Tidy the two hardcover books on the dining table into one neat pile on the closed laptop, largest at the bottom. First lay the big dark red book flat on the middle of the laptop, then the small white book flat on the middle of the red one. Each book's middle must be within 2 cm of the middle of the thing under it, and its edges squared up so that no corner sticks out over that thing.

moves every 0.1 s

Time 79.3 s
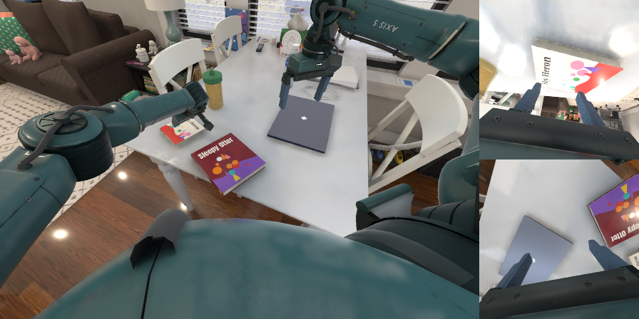C551 R539569359500600500406500465110e597525311 L438603383454575549427500431068e434543290

R490505497500498500500
R479510493500496500500
R467516489500494500497
R460519487500493500500
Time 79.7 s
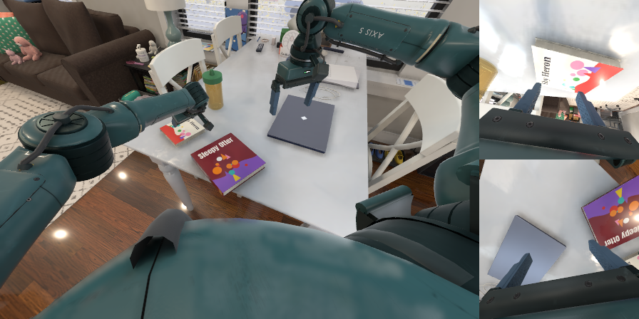C551 R530574356500600500408500460110e593526315 L438602383454574549427500431068e434543290

R458520487500492500496
R458520486500492500500
R458520486500492500500e473502515
R458520486500492501500
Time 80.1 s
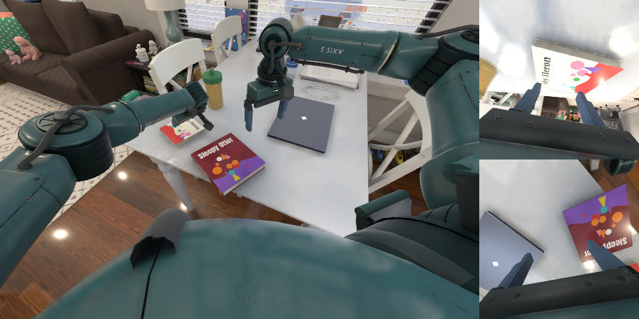C551 R511582349501600500414500449106e581527322 L438602383454575549427500431068e434543290

R457520486500492501497
R458521487500493500500
R461522488500493500500
R468525490500494501500
